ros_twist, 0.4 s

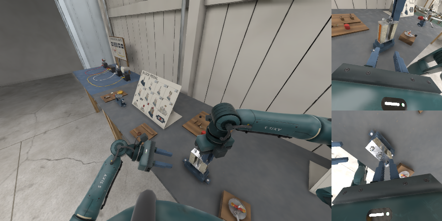R 320 -204 143, 0 0 -100, 7 -100 0, 15. L 359 -62 94, -17 -93 -34, -98 19 -2, 40. Base. Camera 115 -12 547, 79 -11 -60, -14 -99 0

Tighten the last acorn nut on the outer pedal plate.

right_twist: {linear: {x: -0.001, y: 0.000, z: -0.001}, angular: {x: -0.01, y: 0.00, z: 2.09}}
right_gripper: {position: 0.015}
left_twist: {linear: {x: 0.000, y: 0.000, z: 0.000}, angular: {x: 0.00, y: 0.00, z: 0.00}}
left_gripper: {position: 0.040}
cmd_vel: {linear: {x: 0.000, y: 0.000}, angular: {z: 0.000}}
